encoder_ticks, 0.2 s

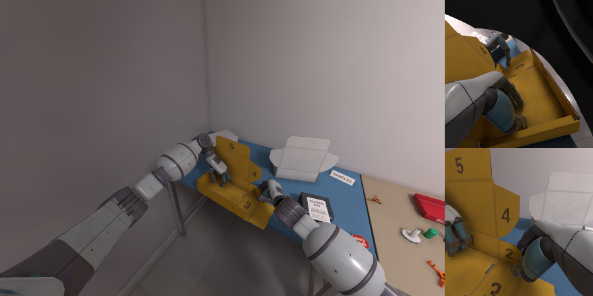R joints 42 34 -51 109 3 -54 84, 711 -24 923, 34 46 -82, 94 -21 27, 30, tips 22 33 153, 30 83 155, 6 83 154. L joints 61 29 -39 65 82 -92 -81, 752 209 903, 0 2 -100, 20 98 1, 28, tips 21 -34 153, 30 -81 154, 6 -83 155. Torso joints 547. Base. Head 15 33. Camera 142 23 1546, 81 22 -54, 26 -97 0
2521,2438,1466,3291,2086,1438,3002,30,22,33,153,30,83,155,6,83,154,2745,2373,1608,2786,2984,998,1124,28,21,-34,153,30,-81,154,6,-83,155,547,0,0,2048,2218,2423

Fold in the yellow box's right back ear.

2523,2437,1468,3289,2088,1439,3002,30,22,33,153,29,82,155,6,83,154,2743,2373,1604,2785,2977,1002,1122,32,21,-34,153,30,-88,156,6,-84,155,546,0,0,2048,2218,2423
